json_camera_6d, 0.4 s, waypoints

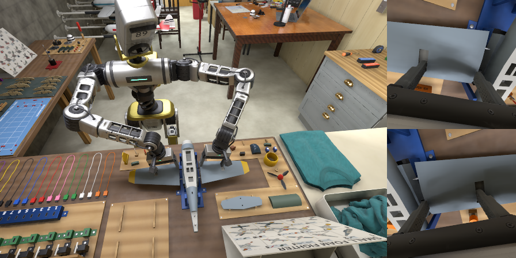R -127 187 886, 18 67 72, -98 19 6, 94. L 88 168 901, -19 69 70, -98 -6 -21, 94. Base. Camera 851, 0 -69 -72
{"right": {"position": [-0.127, 0.187, 0.886], "rotation": [0.098, 0.719, -0.688, -0.979, 0.192, 0.062], "gripper": 0.094}, "left": {"position": [0.088, 0.168, 0.901], "rotation": [0.104, 0.722, -0.684, -0.977, -0.055, -0.207], "gripper": 0.094}, "base": [0.000, 0.000, 0.000]}

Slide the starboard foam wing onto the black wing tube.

{"right": {"position": [-0.113, 0.186, 0.887], "rotation": [0.102, 0.721, -0.686, -0.976, 0.206, 0.072], "gripper": 0.094}, "left": {"position": [0.075, 0.171, 0.899], "rotation": [0.101, 0.724, -0.683, -0.975, -0.065, -0.213], "gripper": 0.094}, "base": [0.000, 0.000, 0.000]}
